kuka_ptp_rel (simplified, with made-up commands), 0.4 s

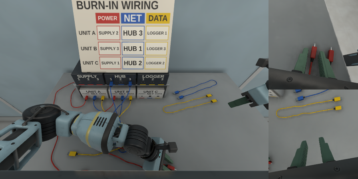R joints 96 87 -69 127 86 -78 21, 410 -384 200, 29 10 -95, 34 -94 0, 28. L joints 81 13 -99 113 64 -47 -10, 237 -136 17, -24 -62 -75, -93 36 0, 25. Torso joints 453. Base. Head 0 48. Camera 165 0 546, 67 0 -74, 0 -100 0

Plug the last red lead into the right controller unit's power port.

R: PTP_REL {A1 0.00, A2 0.06, A3 0.00, A4 0.00, A5 0.03, A6 0.04, A7 -0.06}
L: PTP_REL {A1 -0.43, A2 -0.47, A3 -0.18, A4 -0.52, A5 -0.51, A6 0.15, A7 0.09}
